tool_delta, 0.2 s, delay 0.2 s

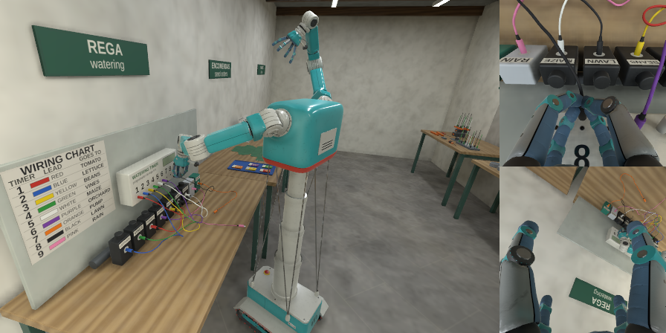R 182 -98 1558, -62 77 14, -40 -15 -90, 126, tips 0 -73 123, 72 0 123, 0 72 123, -72 0 123. L -370 573 1276, -22 97 7, 50 18 -85, 5, tips 0 5 122, 8 0 122, 0 -14 125, -12 0 125. Base. Camera 777, 2 36 93, 100 -5 0

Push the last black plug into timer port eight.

R500500500 L498497498499501499495t500479483i469500474m500536471r535500471 B500500500
